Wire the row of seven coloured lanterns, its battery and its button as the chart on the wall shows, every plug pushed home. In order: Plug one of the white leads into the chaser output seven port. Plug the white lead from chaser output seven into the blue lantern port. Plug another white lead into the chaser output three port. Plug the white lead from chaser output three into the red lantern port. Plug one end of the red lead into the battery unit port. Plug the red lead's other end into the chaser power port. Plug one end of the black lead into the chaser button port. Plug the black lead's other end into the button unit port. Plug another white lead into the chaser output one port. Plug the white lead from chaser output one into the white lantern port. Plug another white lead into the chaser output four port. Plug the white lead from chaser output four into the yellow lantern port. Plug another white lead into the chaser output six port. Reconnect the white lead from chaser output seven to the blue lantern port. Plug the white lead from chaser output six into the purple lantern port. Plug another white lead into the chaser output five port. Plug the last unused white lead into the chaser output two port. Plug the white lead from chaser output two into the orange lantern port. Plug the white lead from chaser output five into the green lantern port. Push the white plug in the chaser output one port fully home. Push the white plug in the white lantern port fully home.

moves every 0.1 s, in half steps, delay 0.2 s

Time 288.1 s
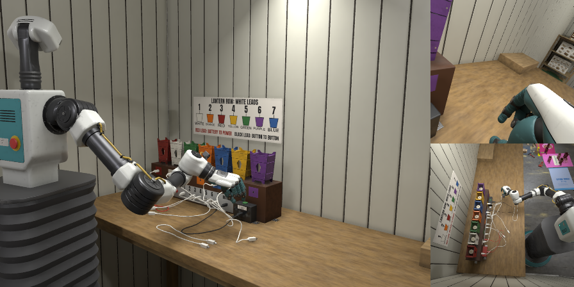C509 R524610585539590520587472459012t515528624i515565625m507544574r490540566l478539559e448580513

R508552444535546496500
R507550448534542497500
R505546456532538499500
R502538463525532499500
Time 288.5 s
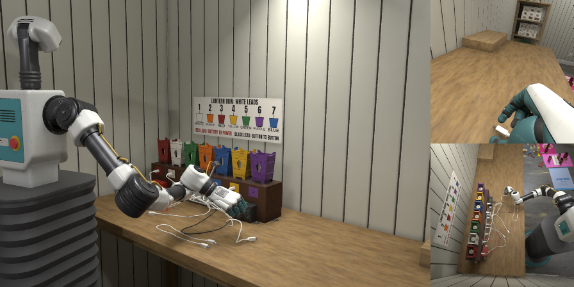C509 R526621573549582528566486426012t515528624i515565625m507544574r490540566l478539559e445581509

R500530473517524499500
R498514485509514498500
R499502498
hold
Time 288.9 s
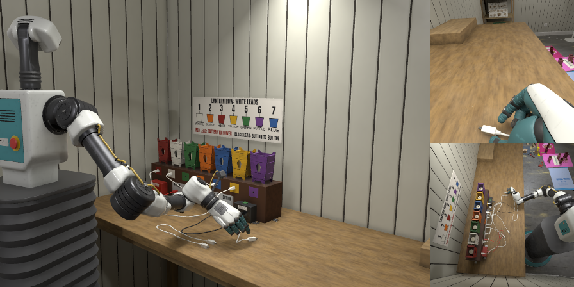C509 R527630566556577530548500412012t515528624i515565625m507544574r490540566l478539559e443583508

hold
hold
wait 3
R499498504
hold
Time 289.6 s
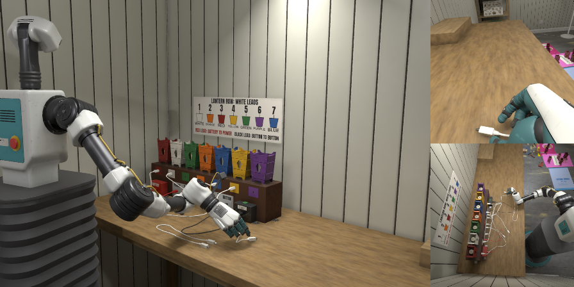C509 R527630566557577530547500412012t515528624i515565625m507544574r490540566l478539559e443583508

hold
hold
R508506500500494500500
R518516501500486500500
R520520502502486501500
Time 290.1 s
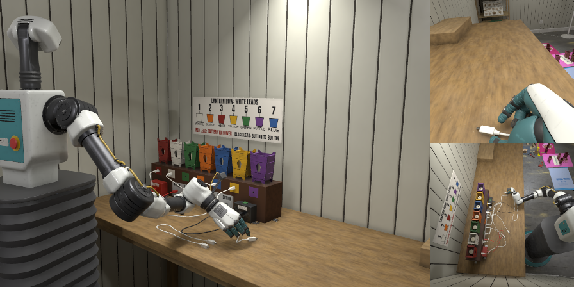C509 R528630566556577530548500412012t515528624i515565625m507544574r490540566l478539559e443583509

R518520503502490501500
R512516503
R505512506
R501506504
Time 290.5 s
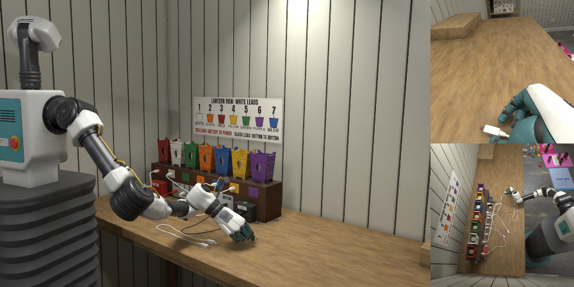C509 R532635566553577536555501417012t515528624i515565625m507544574r490540566l478539559e443584509

hold
Rt500502500i500497500
Rt500506499i501493499m500500497r500501498l501501498
Rt500510498i501490498r500500497
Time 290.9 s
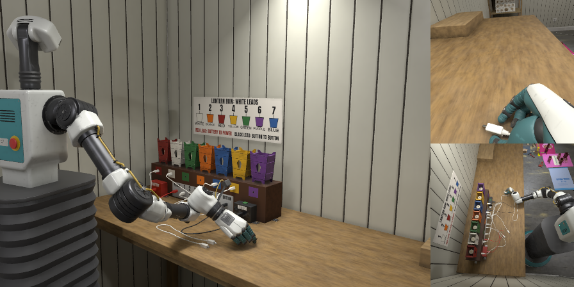C509 R533636567553577536555501417011t515529624i515565625m507544574r490540566l478539559e442585510

Rt501512497i502488496m500500497l501501497
Rt500510497i501491497m500500497r500500497
R498498501t500507498i501494498m500500497r500500497l500500498
Rt499506499i500495499m500500497r500500497l500500498
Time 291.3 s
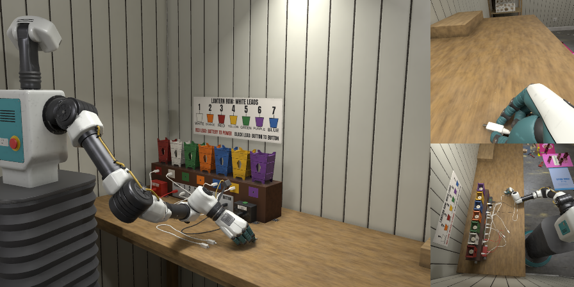C509 R533637567553577536555501417001t516535623i516558624m507544571r490540563l479540556e442585510

Rt499501500i500499500m500500497r500500497l500500498
Rt499502499i500498499m500500497l500501498
Rt499504499i501496499m500500497r499501498l500501498
Rt499506498i501494498m500500497l500501498
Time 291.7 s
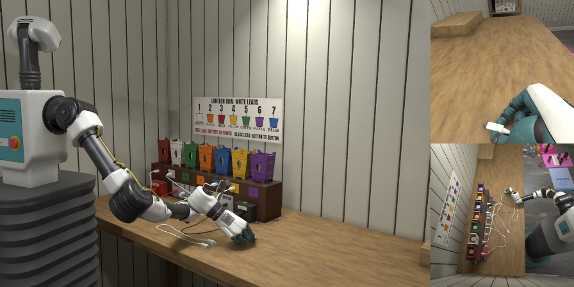C509 R532637567553577536555501417002t516535623i516558624m507544567r491540559l479540554e442585511

R499496502m500501498r500501499
R499484504t500512496i502489496r500501499
R498468508i502488496
R499446525498496499500t501506498i501494498m500500499r500501499
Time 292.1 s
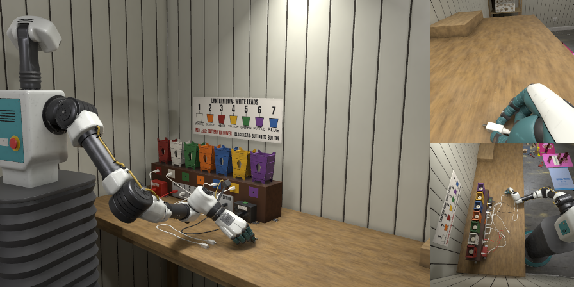C509 R532636567553577536555501417001t516535623i516558624m507545564r490541558l478541552e442585510

R500428544499494498500r500501499
R500422563499492498500
R500424573498490499500t501507499i501493498
R495428582500486500500
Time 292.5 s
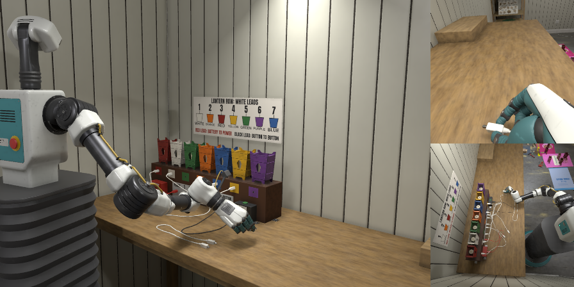C509 R533624573553576537558500418001t516535623i516558624m507545563r490542557l478541551e447582512

R491436587502484501500
R488448592502482501500t501508497i501491497r500501499
R485462594500482500500
R489486588500484500500
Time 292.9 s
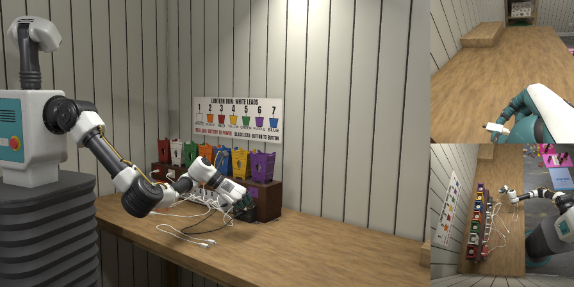C509 R531610592548576543566500425001t516535624i516558625m507545563r490542556l478541551e447588526

R493506581500486500500
R502510557t501510497i501490497
R511502532t501508498i501491498
R511498518
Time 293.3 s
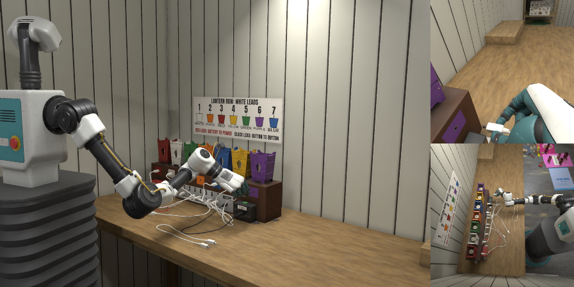C509 R530608610542577548574500433001t516535623i516558624m507545563r490543556l478541551e442595544

R507496510
R503494505t501509498
R499496502
hold
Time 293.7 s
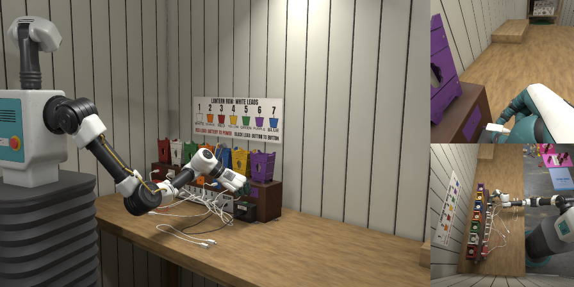C509 R532609614543577548574500433001t516535624i516558625m507545563r490543556l478541551e443594549

hold
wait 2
R497496497
hold
hold
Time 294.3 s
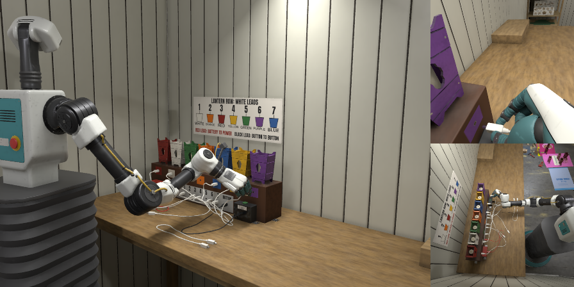C509 R532609614543577548574500433001t516536624i516558625m507545563r490543556l478541551e443594549

hold
R498496501504500495500
R497498503509502490500
R497500503511504491500
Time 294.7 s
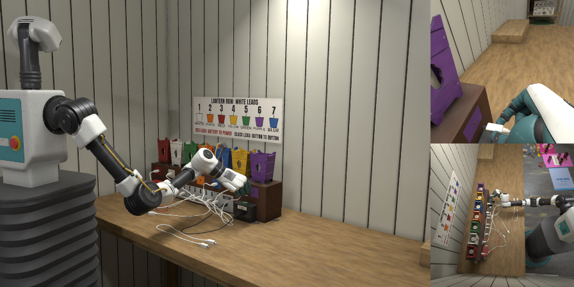C509 R532609614544576549574500433001t516536624i516558625m507545563r490543556l478541551e442595548

R499498504509504490500
R502496507506502493500
R504498507
R504496507
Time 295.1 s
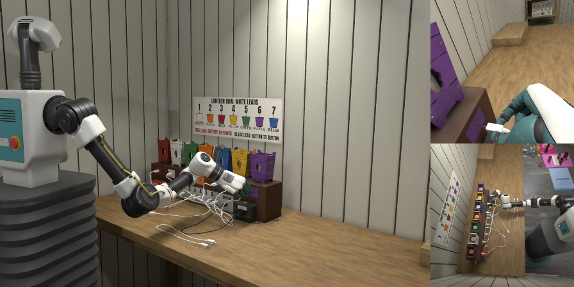C509 R533609615550569552573500431001t516536624i516558625m507545563r490543556l478541551e441596548

R504496507
R505496506
R503496505
R502496507
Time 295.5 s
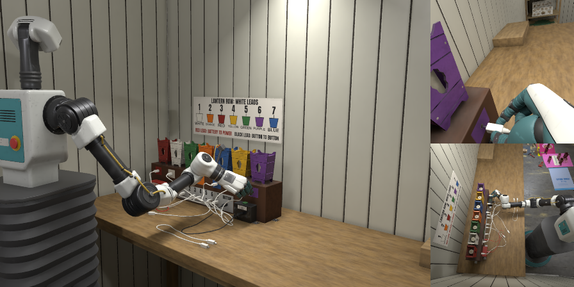C509 R535609617550569552573500431001t516536624i516558625m507545563r490543556l478541551e441596550

R502496509
Rt503511496i502488495
Rt504514495i503485494
R499498504t503516494i503483493
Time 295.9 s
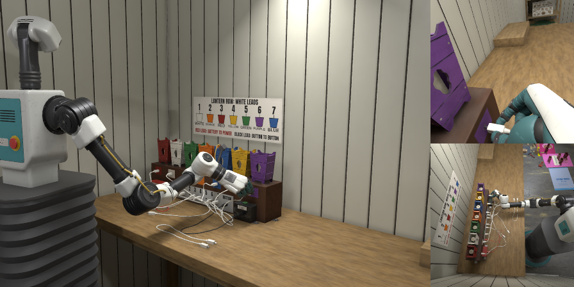C509 R535609618550569552573500431000t515536624i516558625m507545563r490543556l478541551e441595552

Rt503519493i504481492
Rt503521491i504479490
Rt503521491i502477489
hold
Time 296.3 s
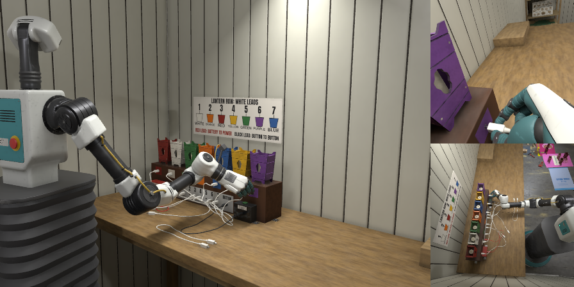C509 R535609618550569552572500431000t516537624i519558625m507545563r490543556l478541551e441595552

Rt504522491i504478490
hold
R500496506
R502496509
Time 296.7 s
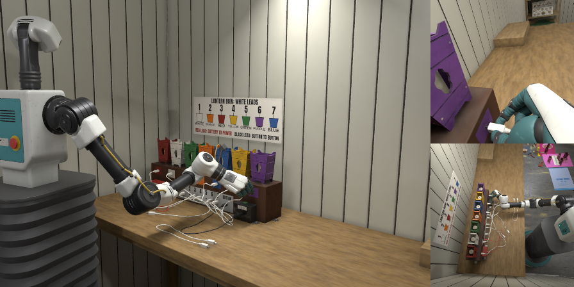C509 R535609618550569552573500431000t516536624i516557625m507545563r490543556l478541551e441595552

R502498513
R506498516
R508498517
R507498519
